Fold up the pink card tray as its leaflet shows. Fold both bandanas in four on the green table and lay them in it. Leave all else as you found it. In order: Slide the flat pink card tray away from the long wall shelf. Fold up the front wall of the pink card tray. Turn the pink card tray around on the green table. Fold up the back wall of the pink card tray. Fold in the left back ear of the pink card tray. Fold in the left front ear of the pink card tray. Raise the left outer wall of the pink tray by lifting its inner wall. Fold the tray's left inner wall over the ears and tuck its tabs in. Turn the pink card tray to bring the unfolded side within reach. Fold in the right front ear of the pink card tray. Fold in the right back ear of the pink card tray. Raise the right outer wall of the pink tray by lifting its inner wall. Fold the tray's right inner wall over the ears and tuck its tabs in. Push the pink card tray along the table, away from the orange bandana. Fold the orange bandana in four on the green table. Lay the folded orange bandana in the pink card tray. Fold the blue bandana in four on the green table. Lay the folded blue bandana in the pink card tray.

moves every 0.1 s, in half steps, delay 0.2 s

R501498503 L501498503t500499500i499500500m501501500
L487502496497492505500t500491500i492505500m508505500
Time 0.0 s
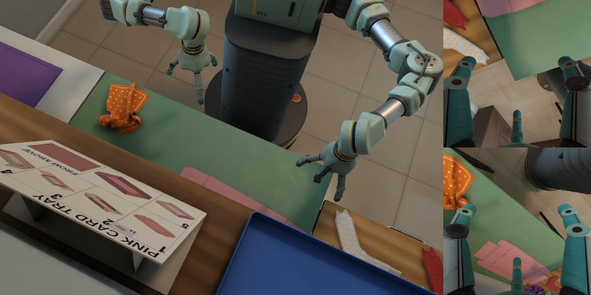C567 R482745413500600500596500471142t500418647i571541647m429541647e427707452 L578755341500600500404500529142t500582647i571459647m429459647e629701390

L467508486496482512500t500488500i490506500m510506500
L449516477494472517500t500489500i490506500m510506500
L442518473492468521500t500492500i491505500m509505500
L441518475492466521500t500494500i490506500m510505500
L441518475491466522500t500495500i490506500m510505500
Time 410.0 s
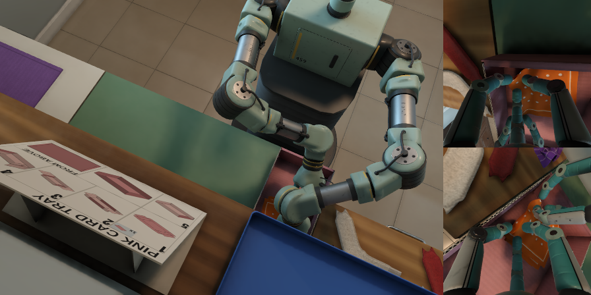C567 R566785320493573432400494505021t500482646i515509646m484510646e510713379 L557786299518597482402517494021t500518647i516491647m484490646e611707330

R512436524509500518500 L508434515507500517500
R518430540510500521500 L507430521510500521500
R521432548509500522500 L508432524512500521500
R512452538508500515500 L506452519508500515500
R505476521 L502476510
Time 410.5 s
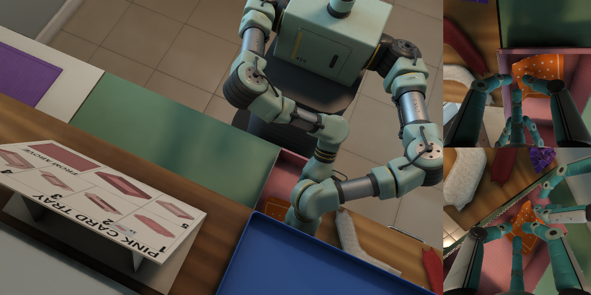C567 R569773324484575436402482504020t500482646i515509646m484510646e516702380 L558773302506599487400506495021t500518647i516491646m484491646e619702330

hold
hold
hold
hold
hold
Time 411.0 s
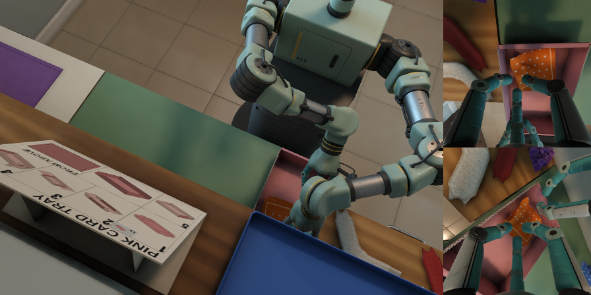C567 R570769328480576438403477503020t500482646i515509646m484510646e520695381 L558769303502599490400501495021t500518647i516491646m484491646e624700330

hold
R498494504
hold
hold
hold
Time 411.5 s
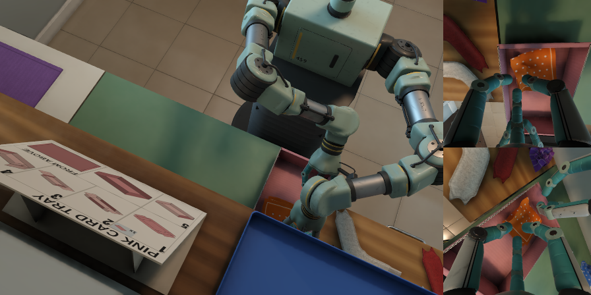C567 R570768328480576438403477503020t500482646i515509646m484510646e520695381 L558769303502599489400501495021t500518647i516491647m484491646e624700330

B500499500
R499498502 B500493500
B500481500
B501467500
B501455500
B501446501
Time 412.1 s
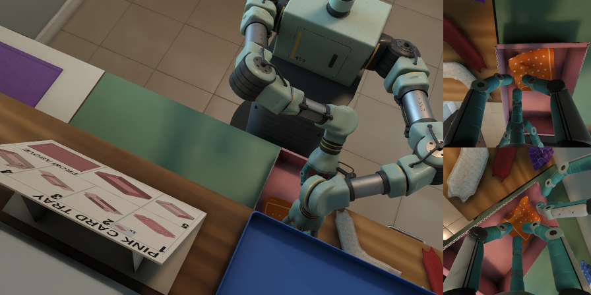C567 R568769329480576439403477503020t500482646i515509646m484510646e516695383 L556769304501599490400500495021t500518647i516491647m484491646e621700331

B501440501
B501438501
B501441500
B501447500
B501455500
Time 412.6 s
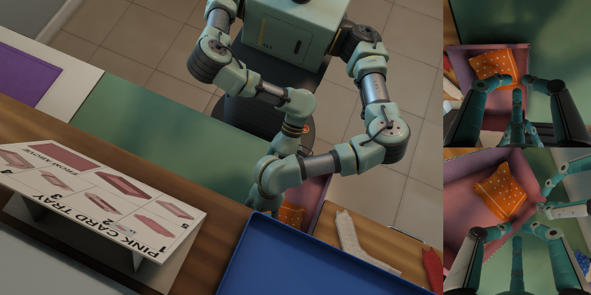C567 R540768342480576438403477503020t500482646i515509646m484510646e490695395 L529769318502599489400501495021t500518647i516491646m484491646e595700344

B501465500
B500478500
hold
hold
hold
